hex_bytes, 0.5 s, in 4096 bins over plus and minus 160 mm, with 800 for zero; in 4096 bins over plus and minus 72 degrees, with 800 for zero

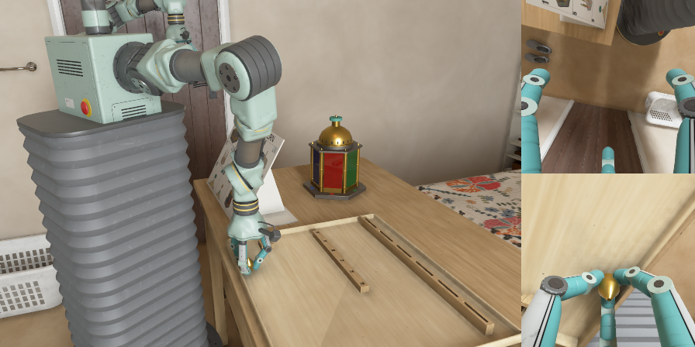R -50 569 867, 0 100 0, -96 0 -28, 14, tips 0 -14 145, 14 7 145, -13 7 145. L -299 167 1565, 0 100 0, -52 0 -85, 142, tips 0 82 147, 71 -41 147, -71 -41 147. Base. Camera 1371, -1 35 93, 100 4 0

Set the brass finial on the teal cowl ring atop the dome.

6894FC576800800800FF5800800800800800800800800800800800800800800800000800800800800800800800800800800800800
